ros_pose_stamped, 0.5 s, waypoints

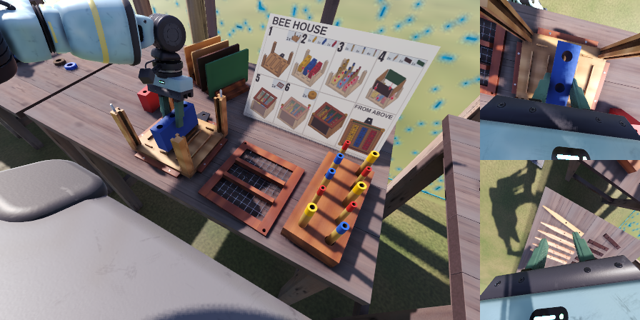R 440 -369 297, -1 0 -100, 77 63 -1, 48. L 495 414 89, -31 -6 -95, 1 100 -7, 36. Base. Head 29 52. Camera 190 36 478, 55 30 -78, 48 -88 0
right_pose: {position: {x: 0.4399, y: -0.3685, z: 0.2972}, orientation: {x: -0.429, y: -0.903, z: 0.004, w: 0.002}}
right_gripper: {position: 0.0483}
left_pose: {position: {x: 0.4948, y: 0.4138, z: 0.0890}, orientation: {x: -0.010, y: -0.987, z: 0.033, w: 0.156}}
left_gripper: {position: 0.0356}
base: {forward: 0.0000, left: 0.0000, turn_left: 0.000}
head: {pan: 0.500, tilt: 0.899}

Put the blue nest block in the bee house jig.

right_pose: {position: {x: 0.4397, y: -0.3688, z: 0.2972}, orientation: {x: -0.429, y: -0.903, z: 0.004, w: 0.002}}
left_pose: {position: {x: 0.4949, y: 0.4152, z: 0.0838}, orientation: {x: -0.010, y: -0.987, z: 0.033, w: 0.156}}
left_gripper: {position: 0.0256}
base: {forward: 0.0000, left: -0.0001, turn_left: 0.000}
